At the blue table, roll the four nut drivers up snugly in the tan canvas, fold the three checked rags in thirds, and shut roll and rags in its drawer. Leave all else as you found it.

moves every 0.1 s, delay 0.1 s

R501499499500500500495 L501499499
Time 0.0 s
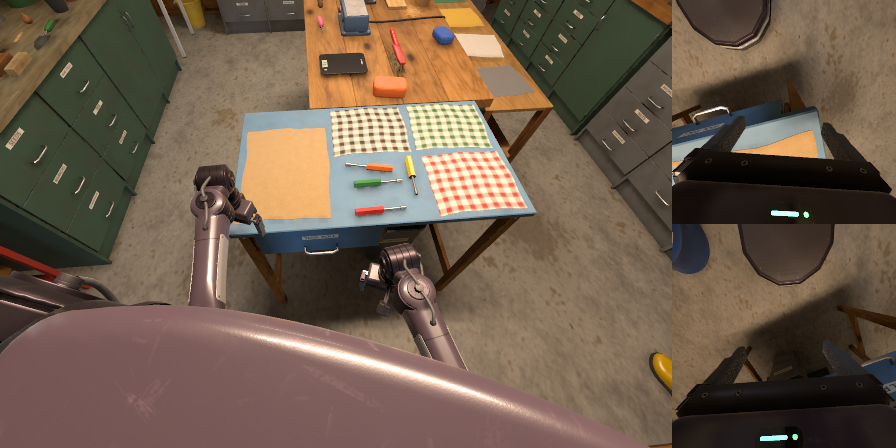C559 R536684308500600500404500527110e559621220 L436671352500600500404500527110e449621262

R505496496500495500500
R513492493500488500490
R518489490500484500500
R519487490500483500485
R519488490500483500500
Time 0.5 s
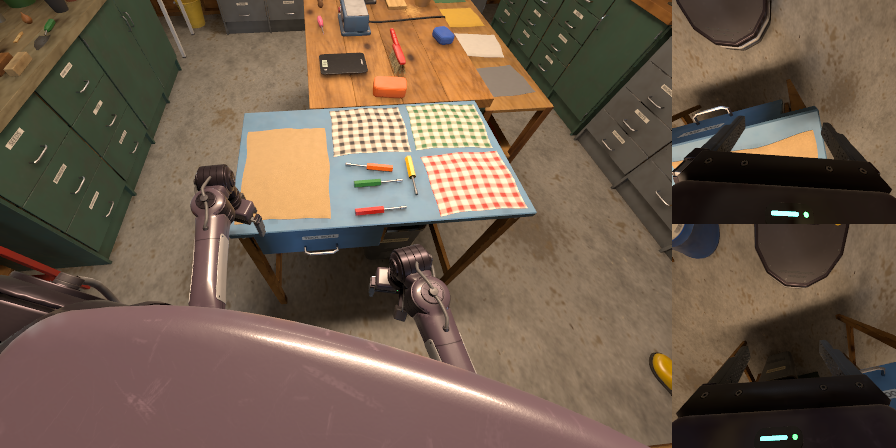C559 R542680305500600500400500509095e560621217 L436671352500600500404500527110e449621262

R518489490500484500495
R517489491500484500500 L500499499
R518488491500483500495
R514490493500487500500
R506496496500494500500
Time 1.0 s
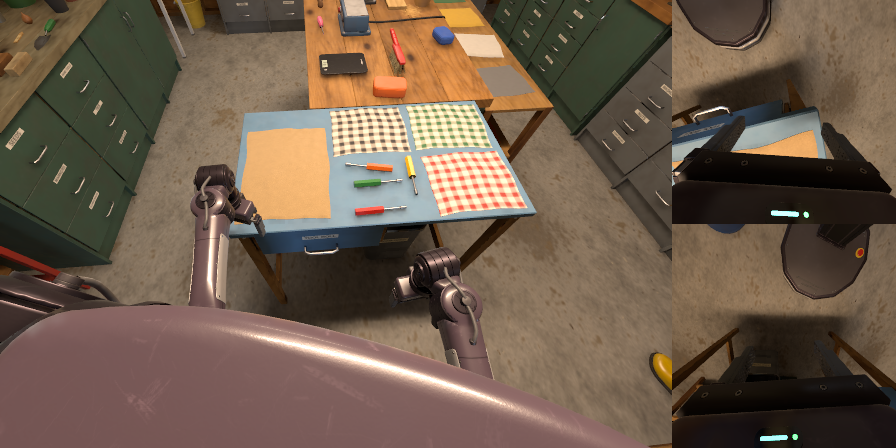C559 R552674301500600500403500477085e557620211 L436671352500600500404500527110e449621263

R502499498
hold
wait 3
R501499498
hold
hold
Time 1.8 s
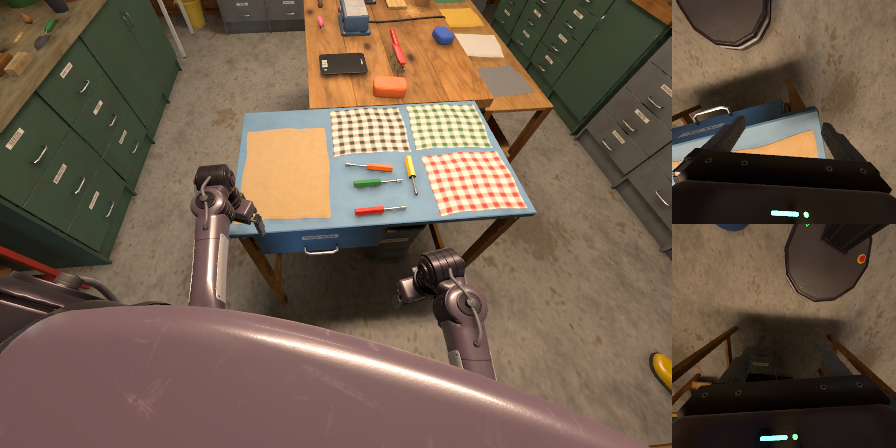C559 R553673300500600500403500474085e557620210 L436671352500600500404500527110e449621263

R501499499501500500484
R506497503507501498500
R511495507513501496493
R514494507513498496500
R515494504510494497496
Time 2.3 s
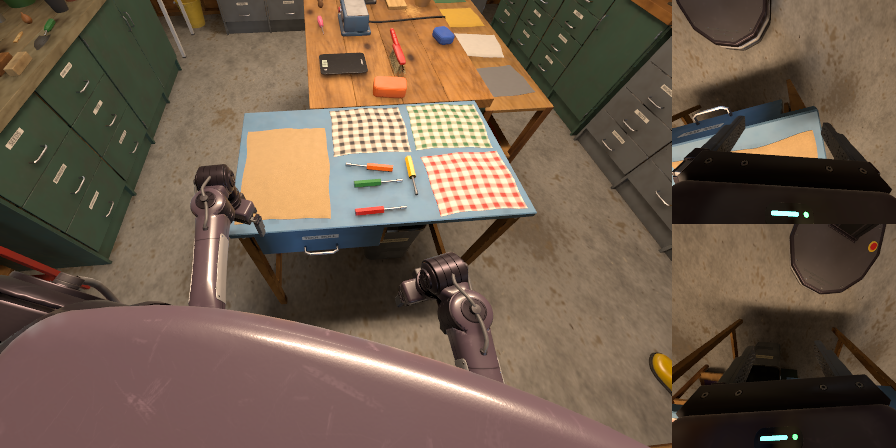C559 R555672302503599510403506475077e563619206 L436671352500600500404500527110e449621262

R516494500506490497500
R517494498502486497490
R517494496499484497500
R517494495499484497485
R518494494499484496500
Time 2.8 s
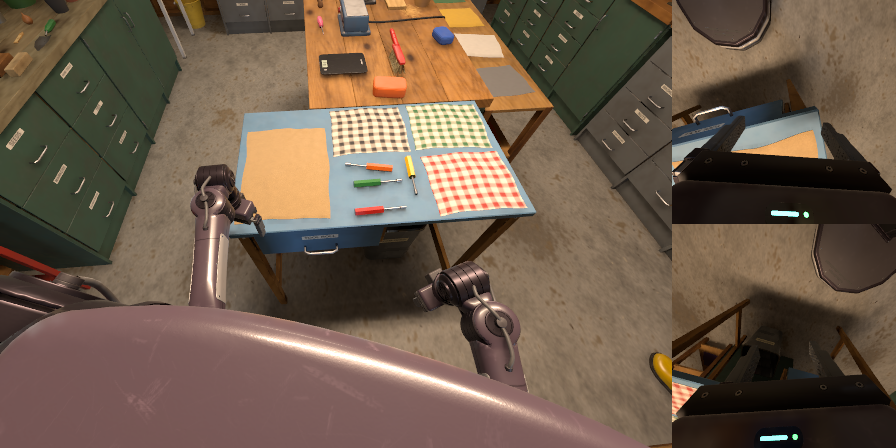C558 R564669302505598520411514456068e563618202 L436671352500600500404500527110e449621263

R518495492499484496496
R517495491498484497500
R516495490497484498500
R514496489496484499500
R511497489495486499500
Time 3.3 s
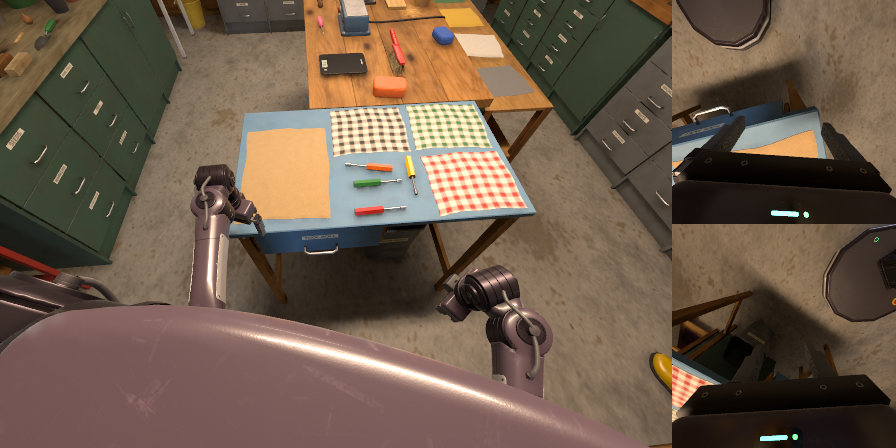C558 R573666298505598519430517430059e553618202 L436671352500600500404500527110e449621263

R506498493497492500500
R502499497499497500497e498499499
R501500498e507499492
Re507499492
R500499499500501500500e506500494
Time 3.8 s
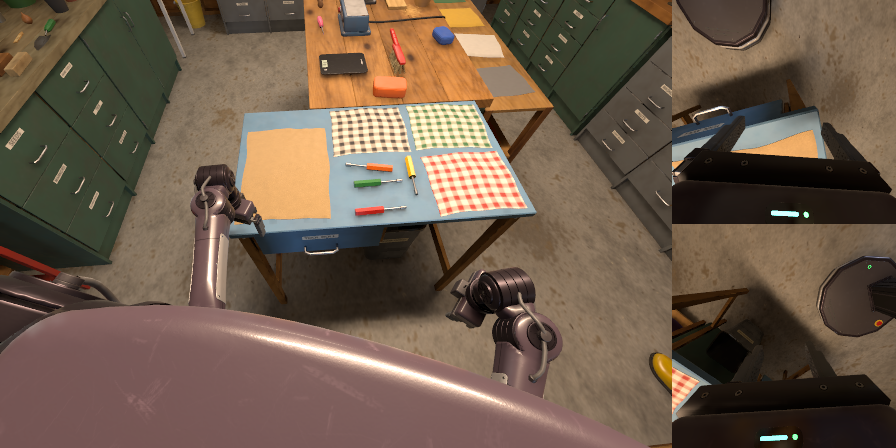C559 R577666295503599514441513420059e547618204 L436671352500600500404500527110e449621262

R501499497499499500500e504500497
R506499492497492500500e494500504
R509498488495487500496
R511497485494485500500
R511497484494484500500
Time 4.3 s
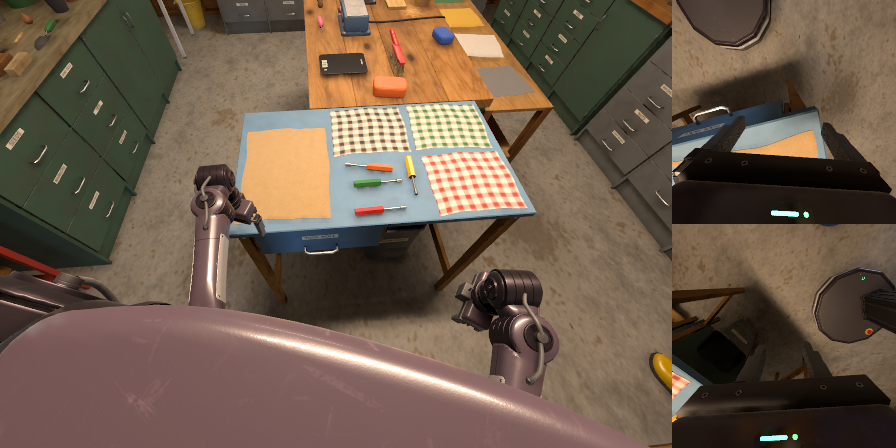C558 R579665292501599510450509414052e545618204 L436671352500600500404500527110e449621263

R511497485494484500500e496501508
R510497487494487500500e502501505
R506498492497493500500e503501503
R502500497499498500497
R500500499500500500497
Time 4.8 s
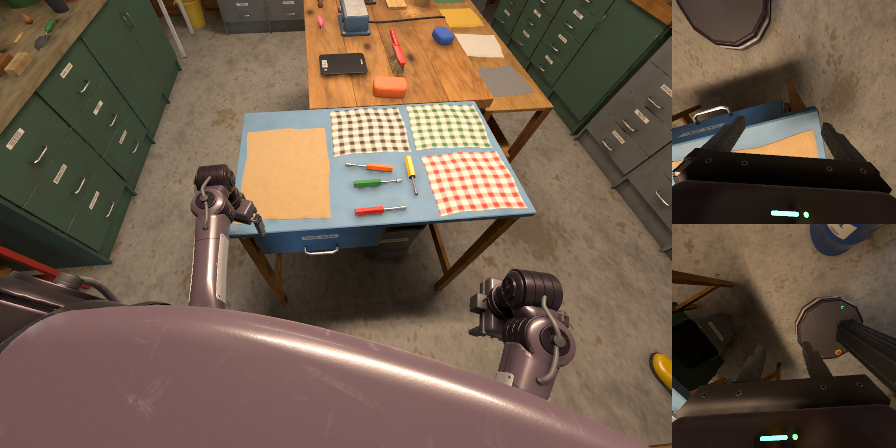C558 R584664286500600500473500404052e542618207 L436671352500600500404500527110e449621263

R500499499500500500497
R500499499500500500497
hold
hold
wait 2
Re507501495
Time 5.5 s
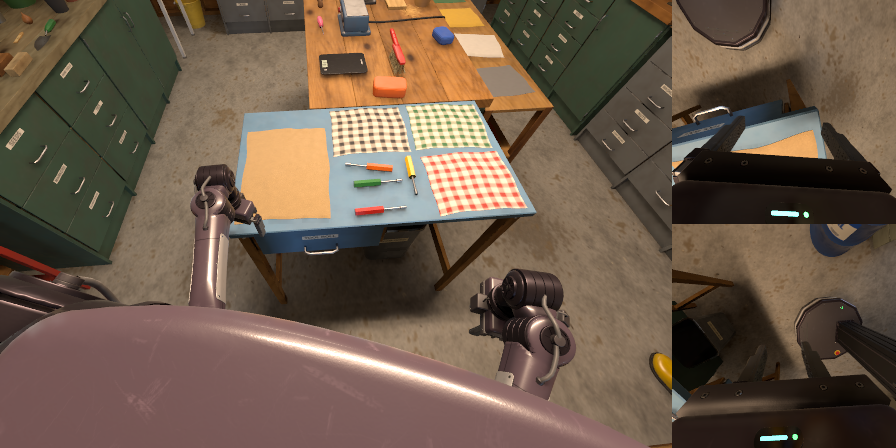C558 R584664286500600500473500404049e542618208 L436671352500600500404500527110e449621263

hold
hold
Re505500498
hold
hold
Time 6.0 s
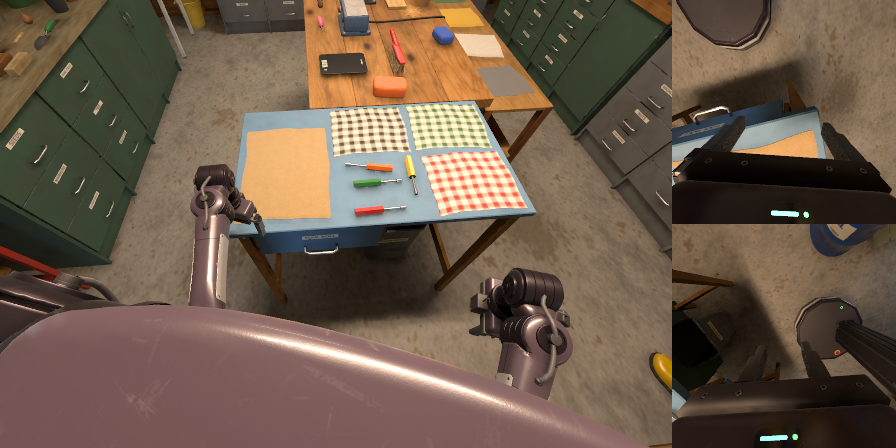C558 R584664286500600500473500404049e544618206 L436671352500600500404500527110e449621263

hold
B502501501
B507503505
B515508511
B523512517
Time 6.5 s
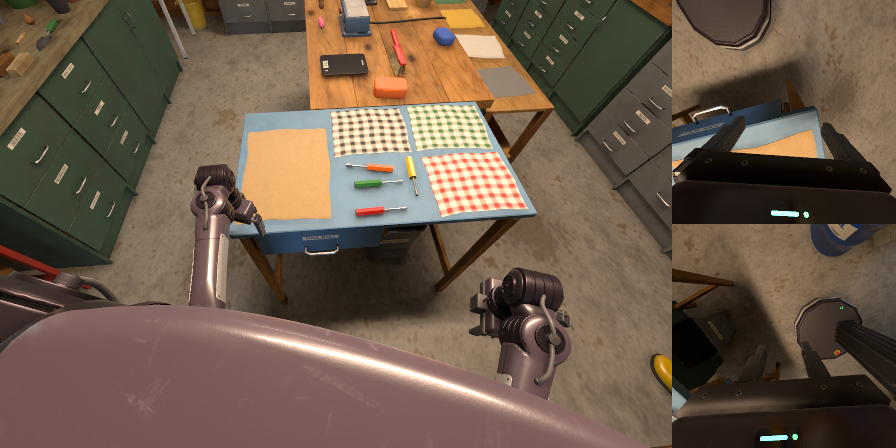C558 R584664286500600500473500404049e545618206 L436671353500600500404500527110e449621264

B531516523
B537520528
B543523531
B547525534
B549527537
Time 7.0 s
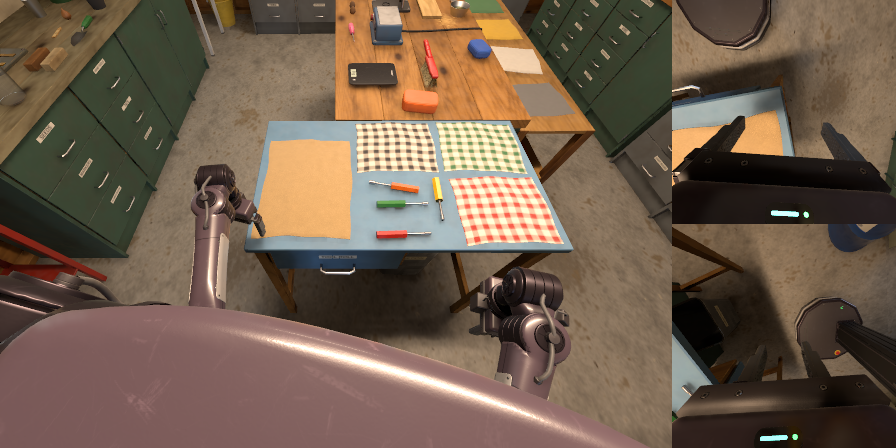C558 R584664286500600500473500404049e544618206 L436671353500600500404500527110e449621263

B550528538
B551528538
B550527537
B548526536
L500499498 B545524534
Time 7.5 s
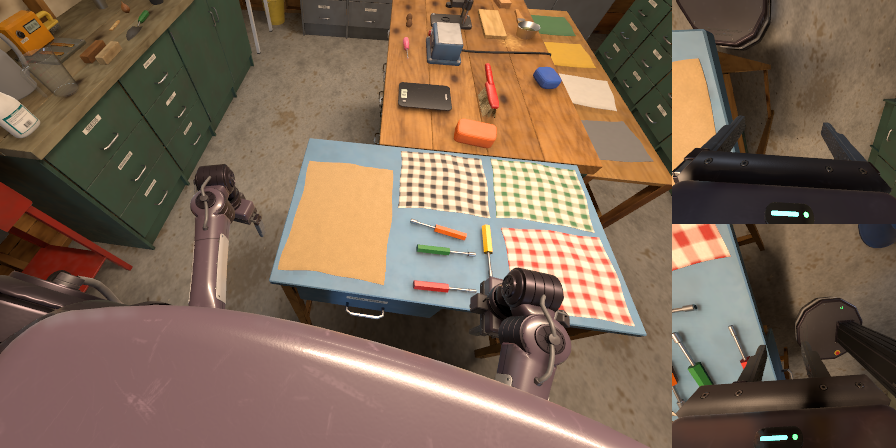C559 R584664286500600500473500404049e545618205 L436671352500600500404500527110e449621262

B540522530
B534518525
B527514520
B520510515
B512506509
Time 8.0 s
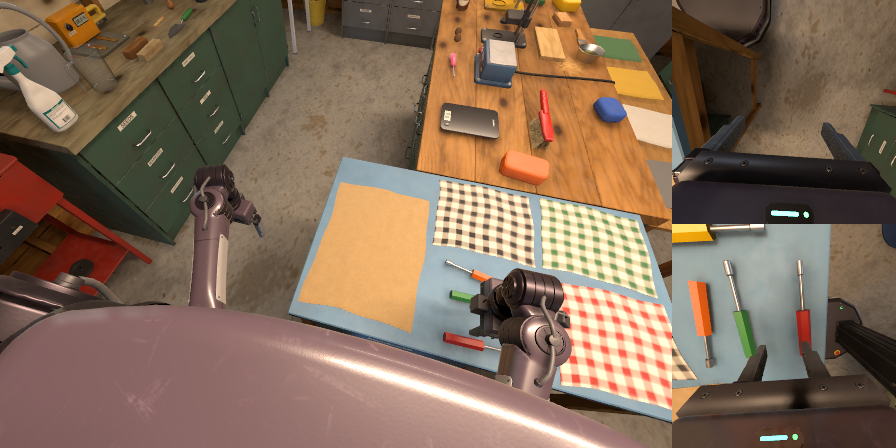C559 R584664285500600500473500404049e545618203 L436671351500600500404500527110e450621261

hold
hold
hold
hold
hold
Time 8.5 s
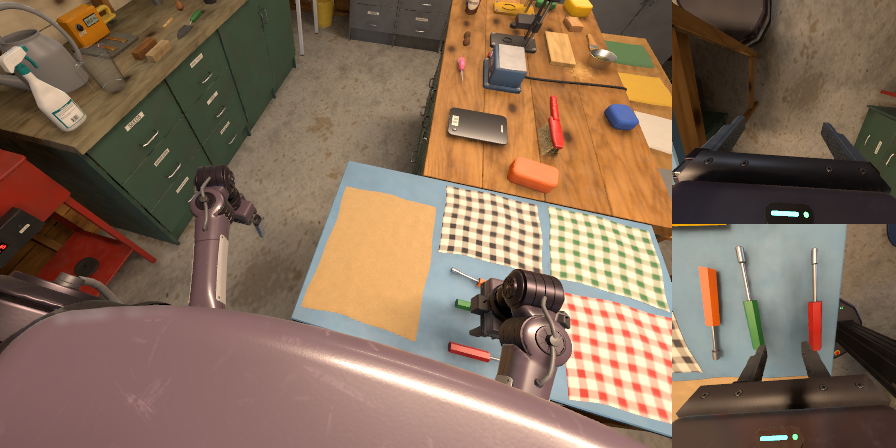C558 R584664286500600500473500404049e544618205 L436671352500600500404500527110e449621263

hold
hold
hold
hold
hold
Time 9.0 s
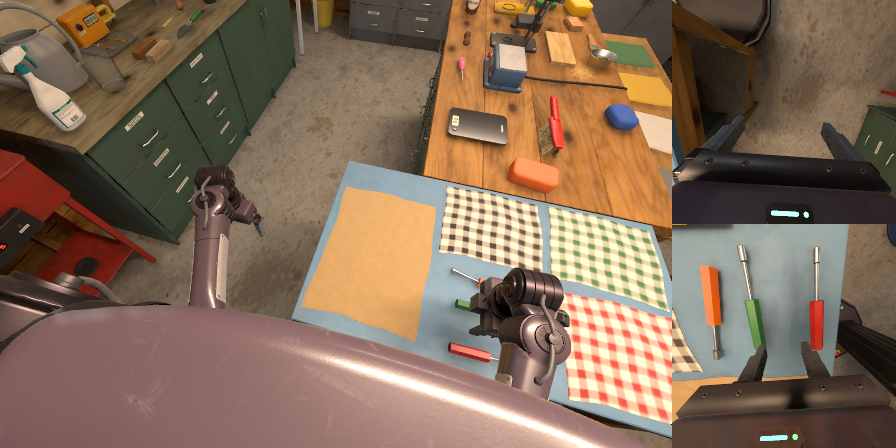C559 R584664286500600500473500404049e545618205 L436671352500600500404500527110e449621262

hold
Re506501498
Re510501496
Re511500495
Re512500496
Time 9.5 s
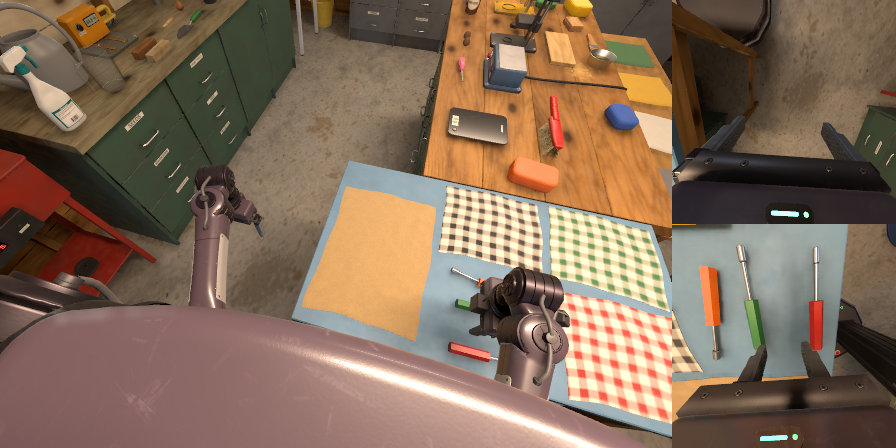C559 R584664286500600500473500404049e547618204 L436671352500600500404500527110e449621263

R503502492
R507506479500499500500
R509508471
R510508469500499500500e484491484
R509510472e486492487
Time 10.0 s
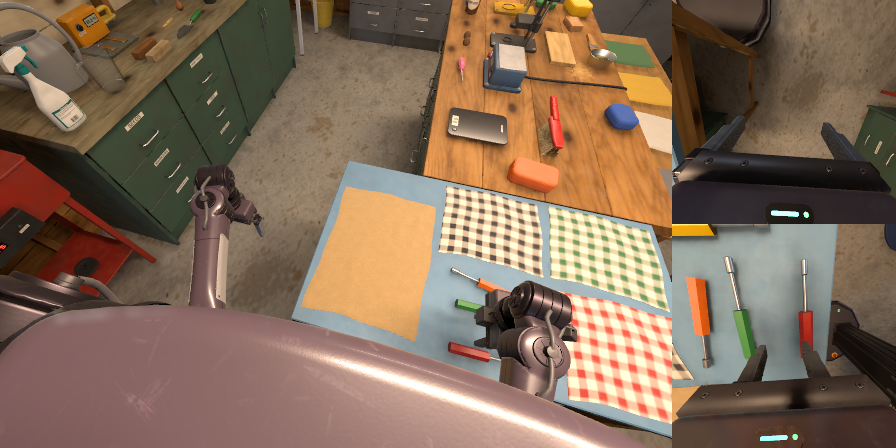C559 R586666278500600500474500404049e545616198 L436671352500600500404500527110e449621263

R508514478e489494492
R505516486e494497496
R503516494e499499498
R501516498e501500500
R500516499e501501501
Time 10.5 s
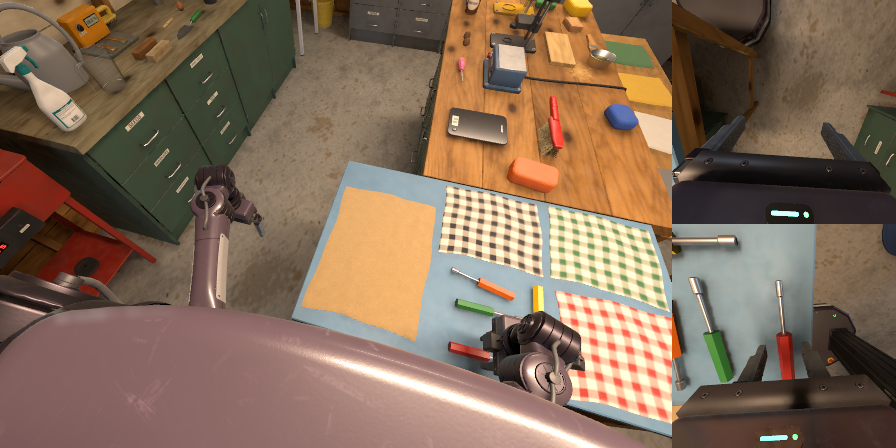C558 R590673269500600500474500403049e539613195 L436671352500600500404500527110e449621263

R500512499e501501501
R500505499e501501501
Re501501500
hold
hold
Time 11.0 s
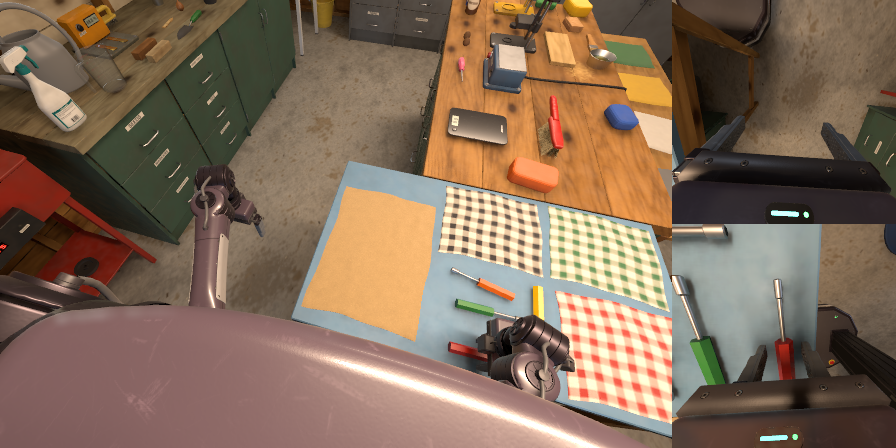C558 R590679269500600500474500403049e539613195 L436671352500600500404500527110e449621263

R500499499500499500460
R500499499500499500460
R500500499501500500460
R500500499
R500499499500500500460
R501499499500500500468
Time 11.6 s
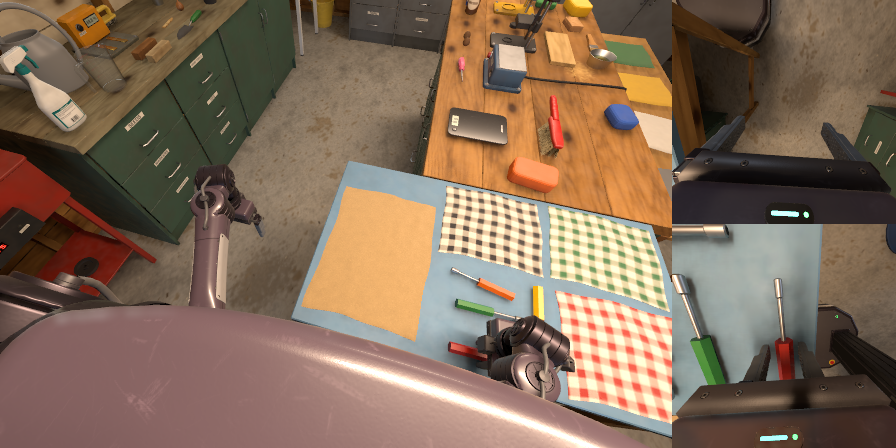C558 R590679269500600500475500403032e538613195 L436671352500600500404500527110e449621263

R501500499500500500500
R500500499
hold
hold
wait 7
R499482502
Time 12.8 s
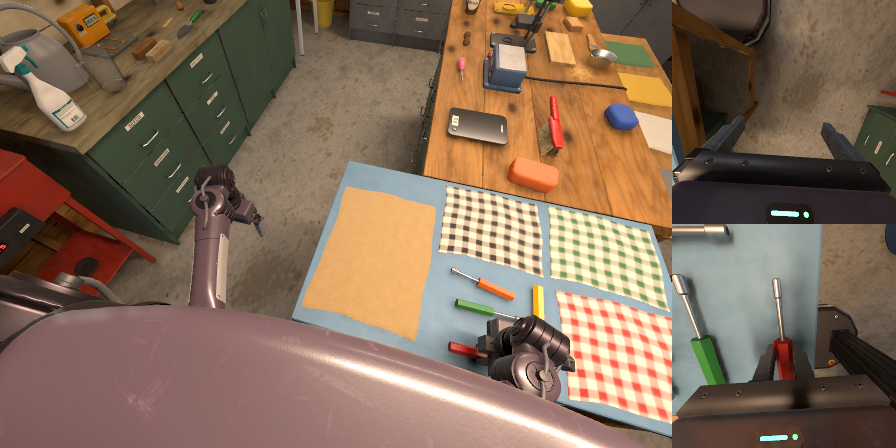C558 R590679269500600500475500403024e539613195 L436671352500600500404500527110e449621263

R496466507e516502494
R489471518e526505500
R483485530
R481494537500501500500
R480498538
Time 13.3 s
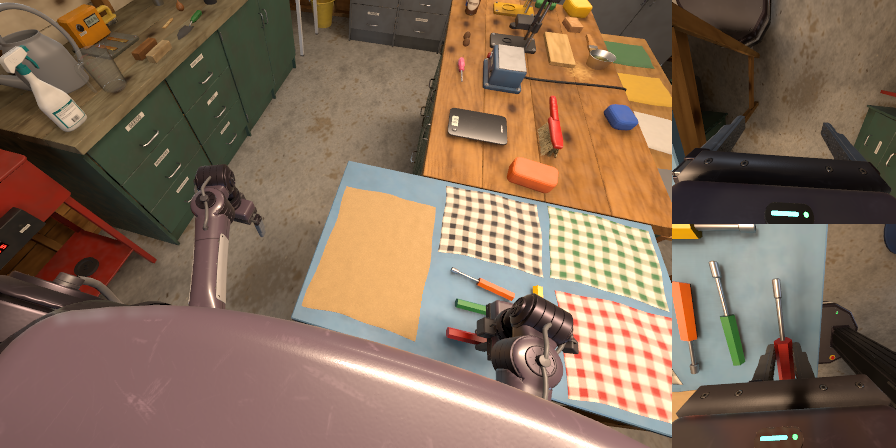C558 R585668278500600500475500403024e549615195 L436671352500600500404500527110e449621263

R479499538
R479499537
R479499537
R479499537500501501500
R480499537
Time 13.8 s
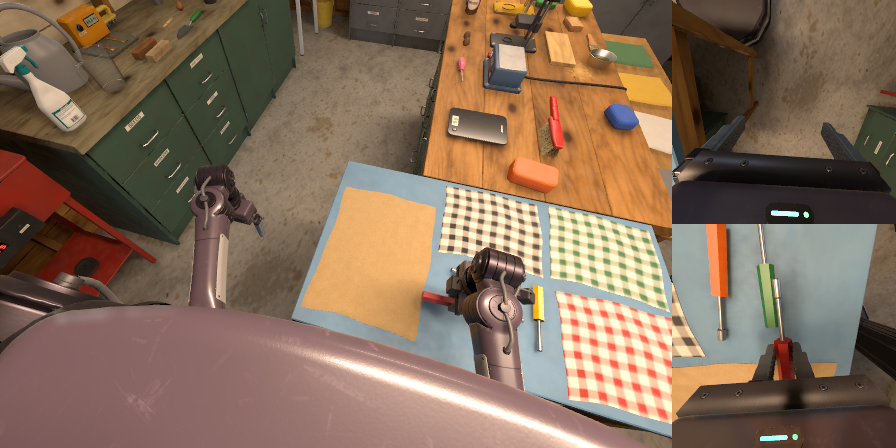C559 R574668299500600500474500403024e560620210 L436671352500600500404500527110e449621263

R480499537
R480499537501500500500
R479498537501501500500
R479498537
R480498537
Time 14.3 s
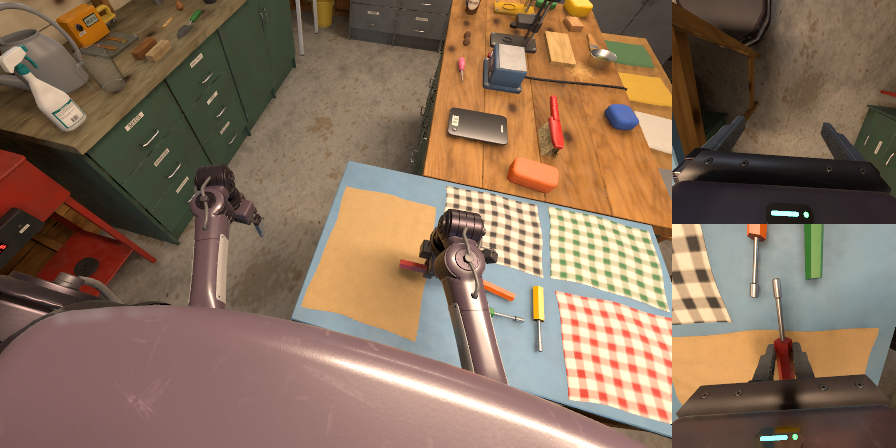C559 R563667320500600499472499404024e561621230 L436671352500600500404500527110e449621262

R480499537
R480499537
R480498536501501500500
R482498532
R490498518
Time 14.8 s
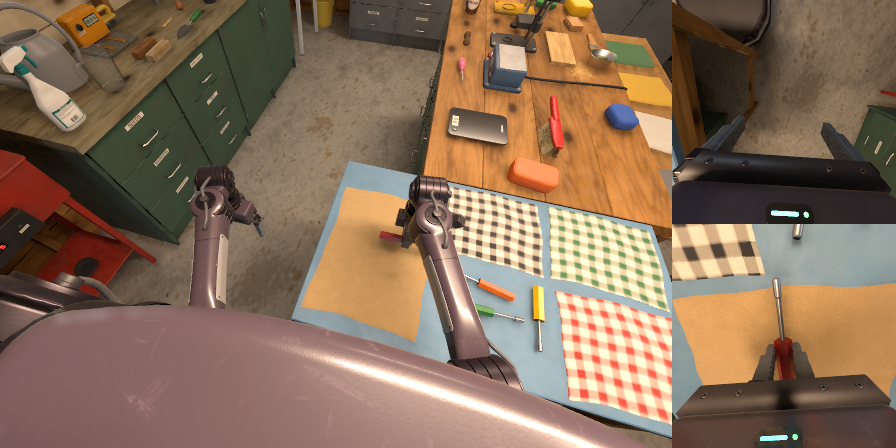C559 R551667342500600499471499404024e557616251 L436671352500600500404500527110e449621262

R497498505
hold
hold
hold
hold
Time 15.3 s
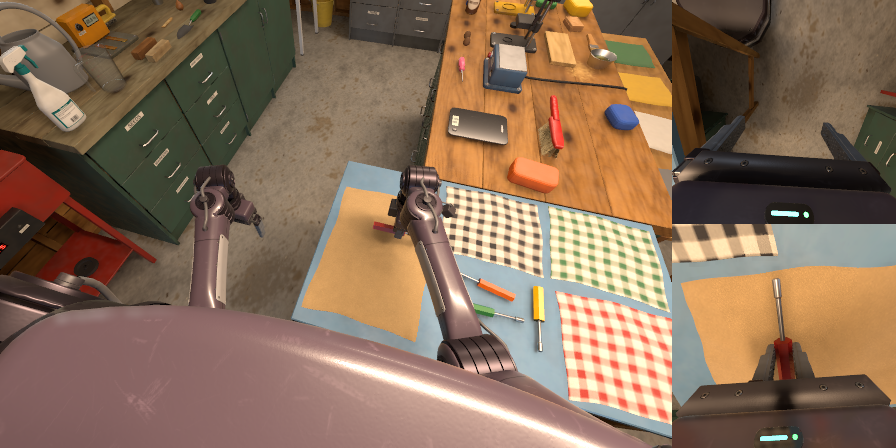C559 R548667347500600500471500404024e555614256 L436671352500600500404500527110e449621262

R501500499
hold
hold
hold
hold
hold
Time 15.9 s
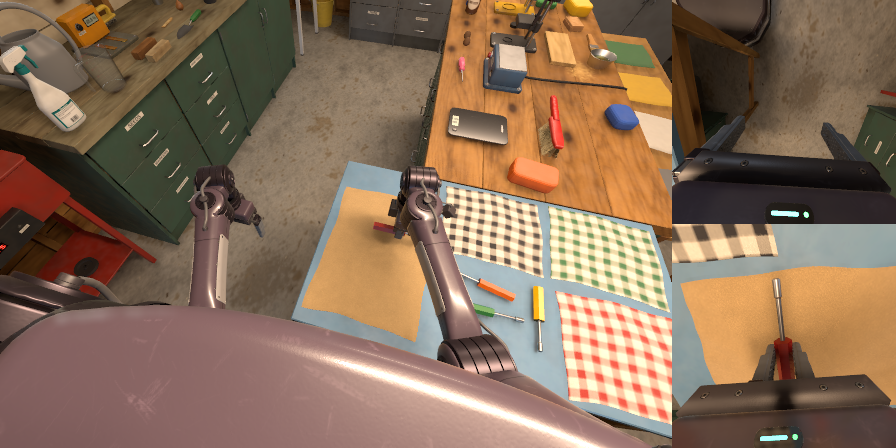C559 R549667347500600500471500404024e555614256 L436671352500600500404500527110e449621262

R501499499e504498506
Re505496508
Re506495511
Re507493514
Re508491519
Re510488523
Re513485528
Re516481534
Re520477539
Re524473545
Re525471547
Re525471547
Re525471547
Re525471547
Re525471547
hold
hold
hold
hold
R501499499
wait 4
R491501507e502493513
R481504514
R474507518
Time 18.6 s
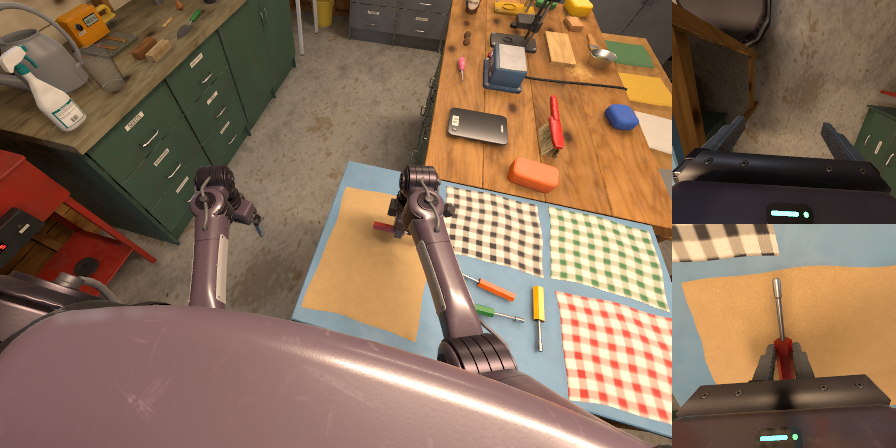C559 R548667348501600500471500404024e556613258 L436671352500600500404500527110e449621262

R478509516
R487513509
R495515502e503492512
R499512499e504494508
R501509499
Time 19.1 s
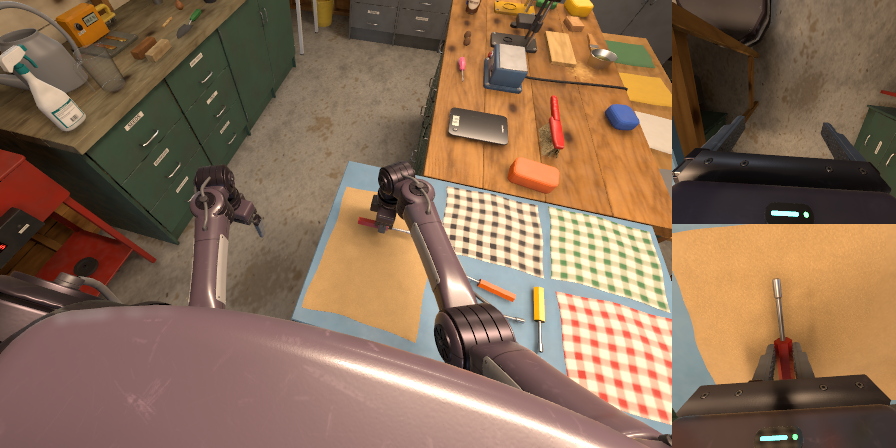C559 R539674355500600500471500404024e555607267 L436671352500600500404500527110e450621261

R500507499
R500505499
R500502499
R501500498
hold
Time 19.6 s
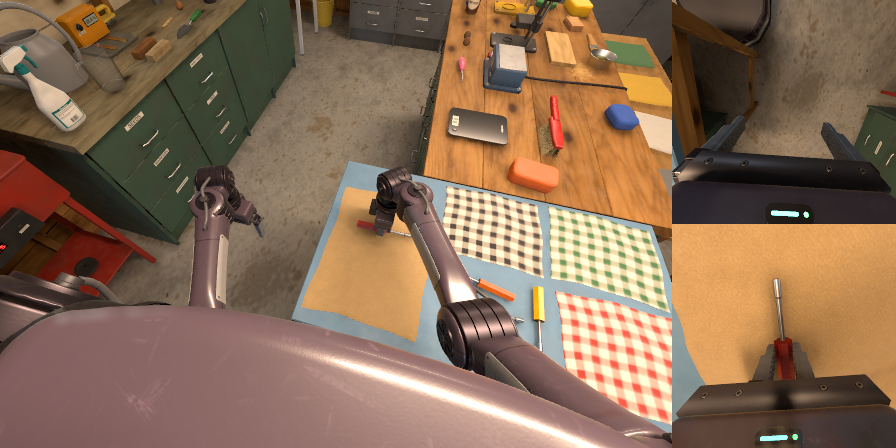C559 R538679355500600500471500404024e555606268 L436671352500600500404500527110e449621262

hold
hold
hold
R501499499500500500512
hold
hold
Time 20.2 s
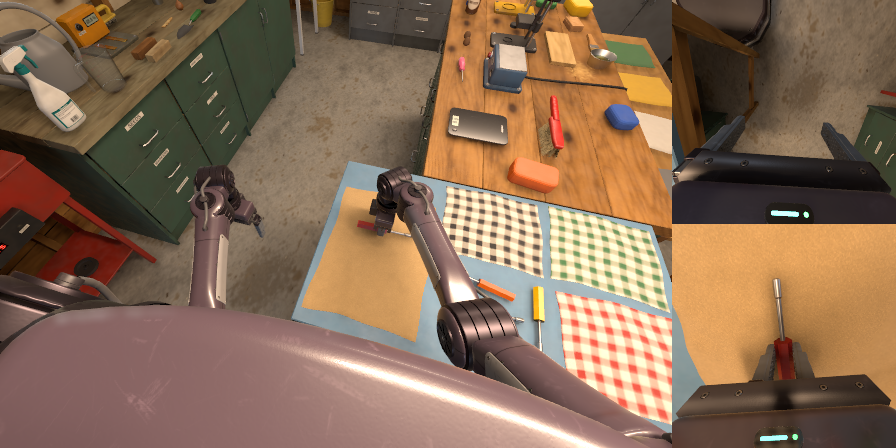C559 R538679355500600500471500404024e555606268 L436671352500600500404500527110e449621262

hold
hold
hold
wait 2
R500487498
R502475497
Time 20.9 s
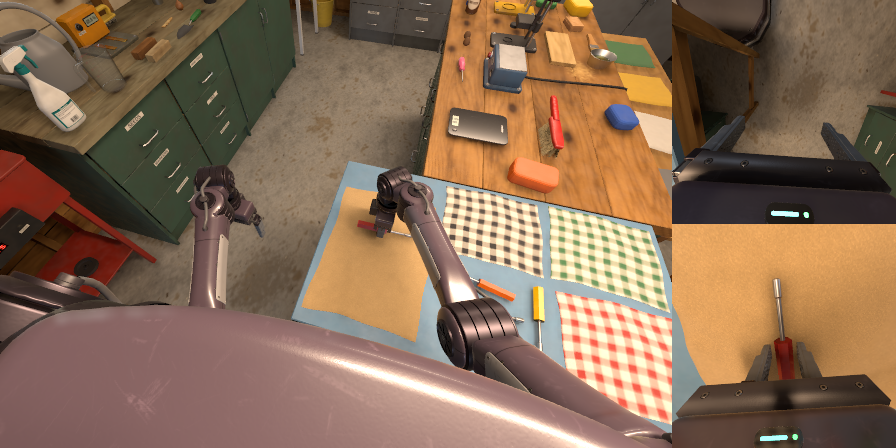C559 R538678355500600500471500404036e555606268 L436671352500600500404500527110e449621262

R511475492
R521482485500502500503
R529490480500503500500
R535496477500503500505
R537499476500503500500
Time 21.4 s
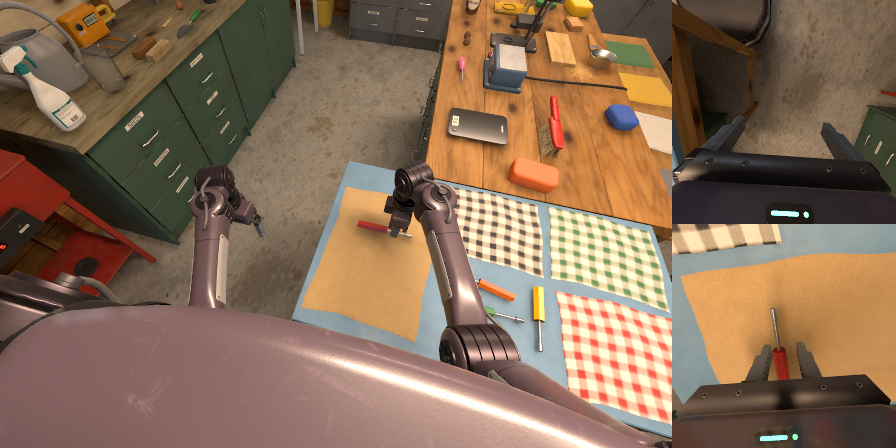C559 R548668349500600500468500405036e557611260 L436671352500600500404500527110e449621262

R538499475500503500506
R538498475500503500500
R538498475499503500508
R538499475499503500500
R538499475500503499500
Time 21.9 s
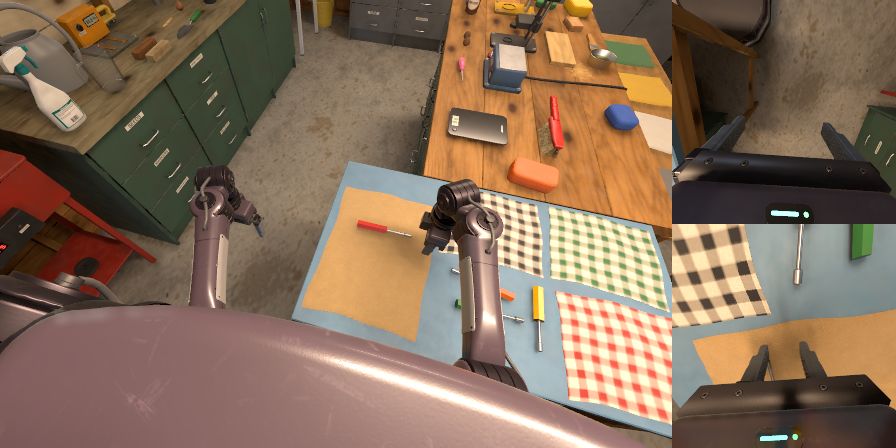C559 R569667335500600500463500407044e559617248 L436671352500600500404500527110e449621262

R538499475500503499500
R538499475500503500503
R537499475500503500500
R536498476500503500500
R536498476500503500500
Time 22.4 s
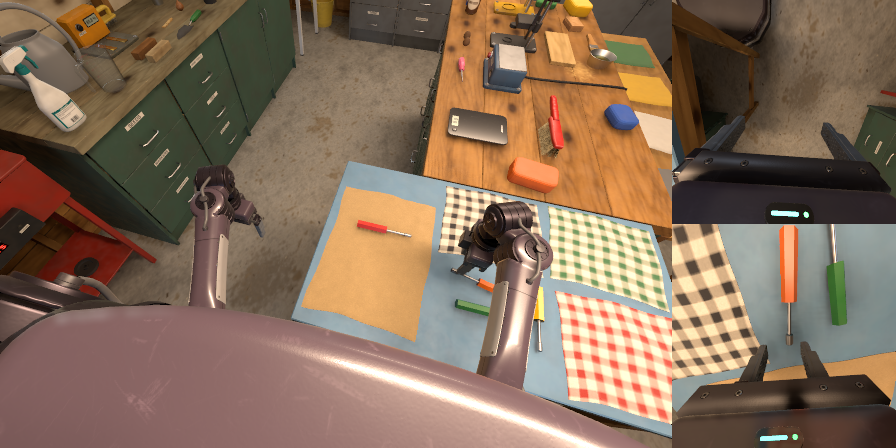C559 R590667322500600500457500410047e559620240 L436671352500600500404500527110e449621262

R537499476500503500503
R537501475499503500500
R535504476499503499500
R524510484500502499500
R512514491
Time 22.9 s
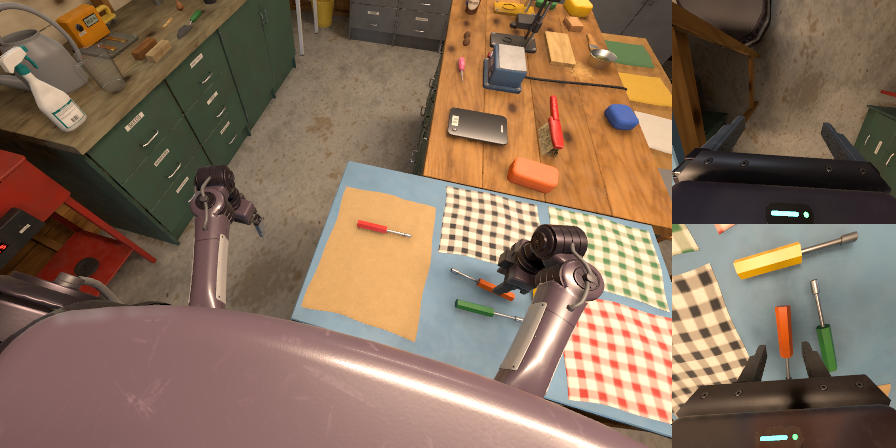C559 R610668309500600500452500412050e560620237 L436671352500600500404500527110e449621262

R505509496
R501503499
hold
hold
hold
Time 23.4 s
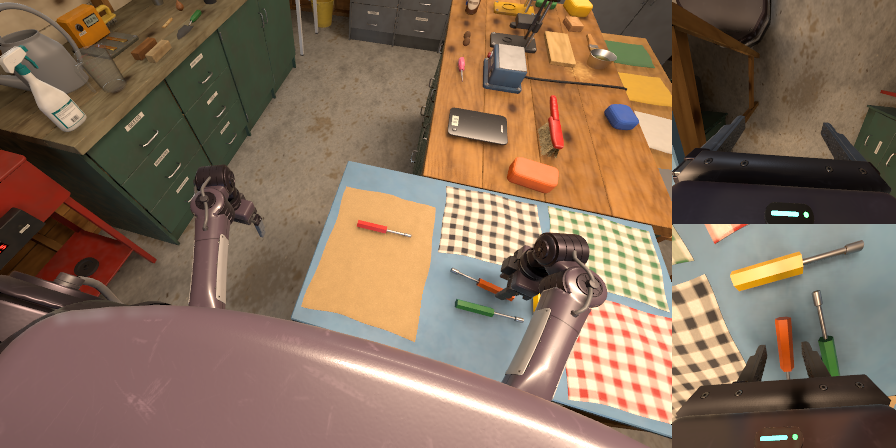C559 R612672308500600500452500412050e562620235 L436671352500600500404500527110e449621262

hold
R500504499
R500508498
R501510498
R500510498
R500510498
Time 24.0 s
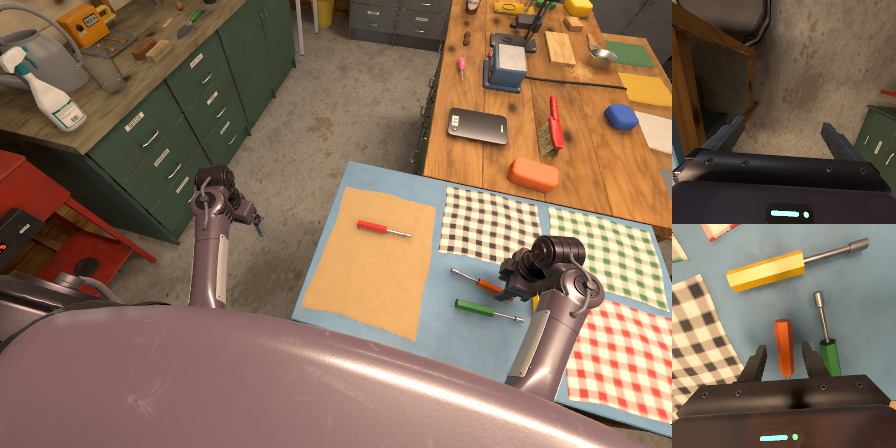C559 R612675308500600500452500412050e564620234 L436671352500600500404500527110e449621262

R501509498
R501505499
hold
R499499499
hold
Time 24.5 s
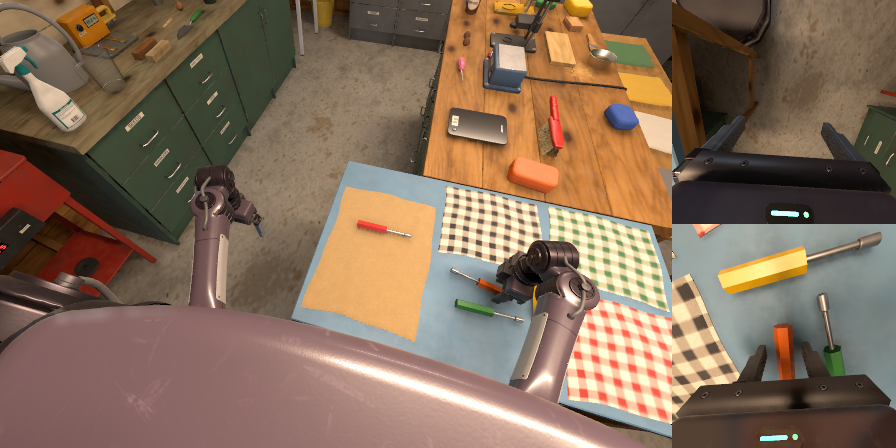C559 R612679308500600500452500412050e565620233 L436671352500600500404500527110e449621262

hold
hold
hold
R499499500
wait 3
R500499499500500500460
R500499499500500500460
R500500499500500500460
hold
hold
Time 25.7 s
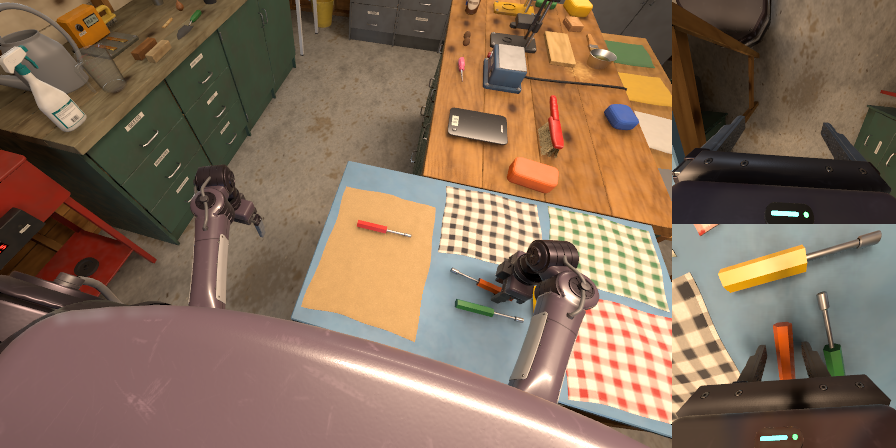C559 R612679308500600500452500412050e565620233 L436671352500600500404500527110e449621262

R500499499500500500460
hold
hold
hold
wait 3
R496481500
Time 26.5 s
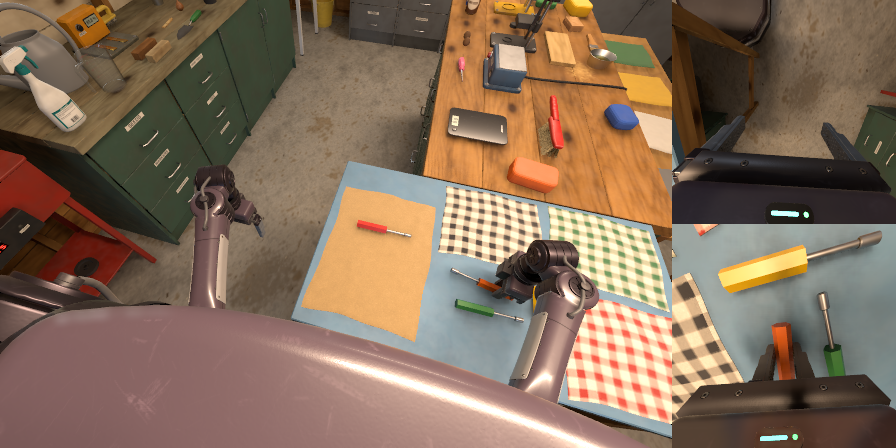C559 R612679308500600500452500412024e565620233 L436671352500600500404500527110e449621262

R491465503
R480471510500498500500
R468485517500497500500
R463493520500497500500
R463497521500496500500
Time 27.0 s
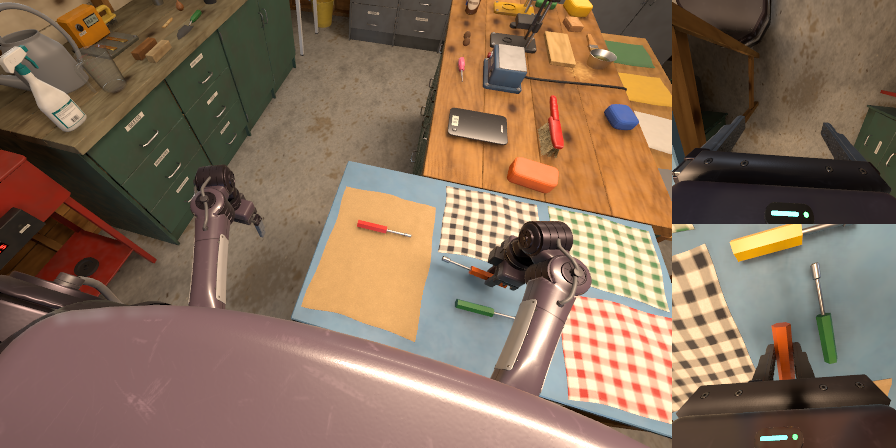C559 R601668314501600500455500411024e560620236 L436671352500600500404500527110e449621262

R463499520500496501500
R463499520501497501500
R462499520501497500500
R463499519500497500500
R463499520500496501500
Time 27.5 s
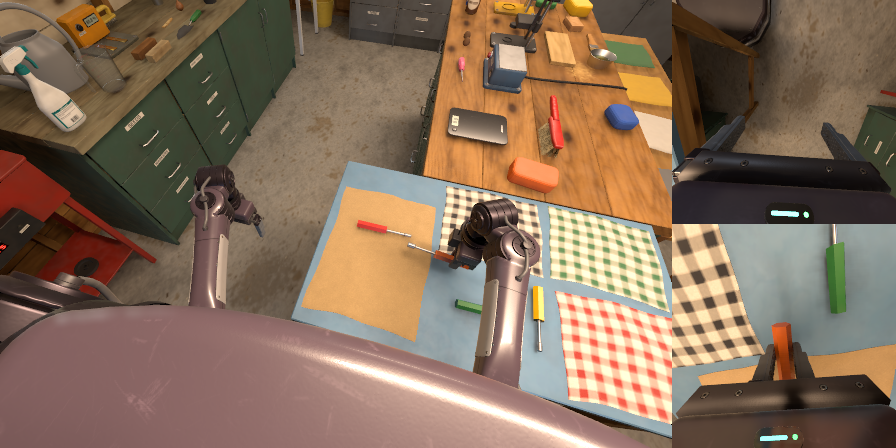C559 R580667325501600500461500408024e558620239 L436671352500600500404500527110e449621262

R463499520501496501500
R463499520501497500500
R463499519500497500500
R463498520500497500500
R464499520501497501500
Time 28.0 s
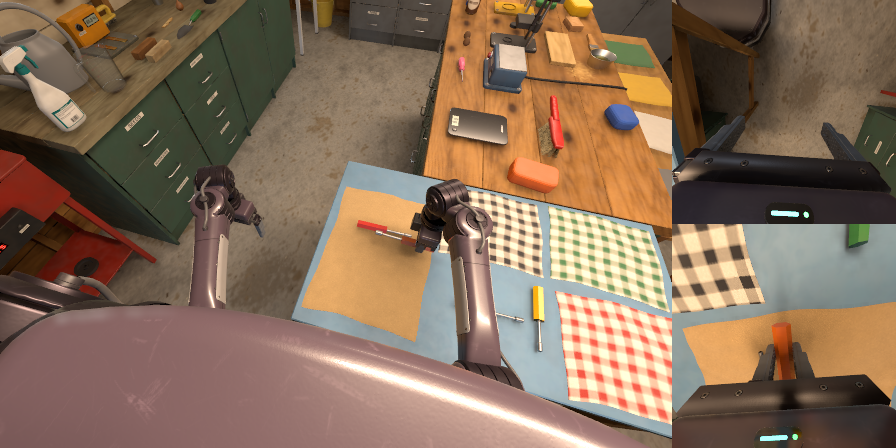C559 R559667337501600500467500406024e558617247 L436671352500600500404500527110e449621262

R468504517501497501500
R474510514500497500500
R484514508
R493515503
R498514500
